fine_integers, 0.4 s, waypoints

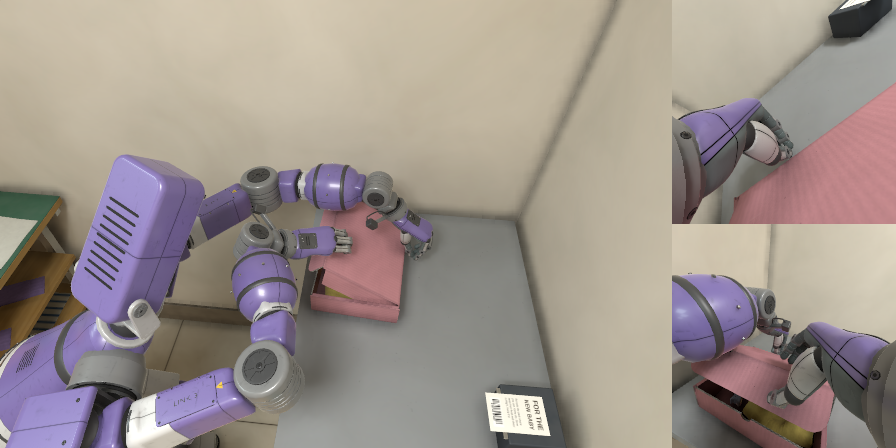R 506 251 164, 32 47 -82, 94 -9 32, 56, tips 16 11 125, 21 81 125, 4 82 125, -12 82 122. L 730 294 55, 5 -2 -100, -95 31 -5, 0, tips 15 -42 124, 22 -52 125, 4 -50 125, -13 -51 121. Base. Camera 480 -444 1002, 4 67 -74, 100 -5 1
50587,25112,16401,-20488,-20425,-8893,5570,1583,1072,12475,2115,8118,12520,419,8167,12517,-1230,8241,12181,72953,29414,5549,-18222,25173,-669,0,1487,-4213,12390,2155,-5219,12540,404,-5043,12503,-1252,-5080,12139,0,0,0

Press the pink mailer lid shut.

51343,24923,15459,-20502,-20381,-8800,5488,1383,1172,12475,2118,8069,12521,435,8204,12519,-1227,8260,12183,72977,29430,5537,-18252,25159,-667,0,1503,-4539,12283,2117,-4937,12440,415,-4947,12423,-1252,-5073,12140,2,-3,-1
